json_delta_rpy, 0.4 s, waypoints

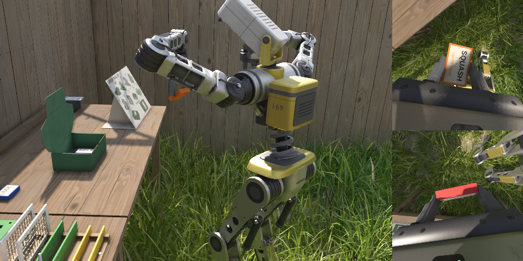R 309 -219 1112, 0 0 -100, -91 42 0, 78. L 308 222 1112, 0 0 -100, 1 -100 0, 48. Base. Camera -775 1167 1483, 67 -65 -35, -69 -72 2

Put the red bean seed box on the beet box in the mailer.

{"right": {"position": {"x": 0.6, "y": -1.0, "z": 0.1}, "rotation": {"roll": 0.1, "pitch": 0.1, "yaw": 0.0}, "grip": 0.69}, "left": {"position": {"x": 2.2, "y": -0.4, "z": 0.0}, "rotation": {"roll": 0.1, "pitch": 0.2, "yaw": 0.0}, "grip": 0.41}, "base": {"forward": -25.1, "left": -0.6, "turn_left": 2.4}}
